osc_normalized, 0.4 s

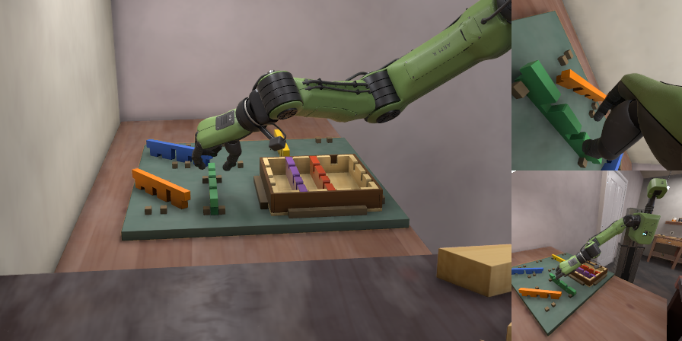R 443 -607 86, -33 -50 -80, 76 -64 9, 19, tips 16 23 125, 15 71 126, 6 43 74, -10 41 66. Base. Camera 1292 380 483, -67 -68 -30, -71 70 -1

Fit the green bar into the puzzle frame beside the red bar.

[0.005, -0.003, -0.093, 0.017, -0.010, 0.017, 0.60, 0.000, 0.000, 0.000, 0.000, 0.000, 0.000, 0.000, 0.000, 0.000, 0.000, 0.000, 0.000, 0.000, 0.000, 0.000]
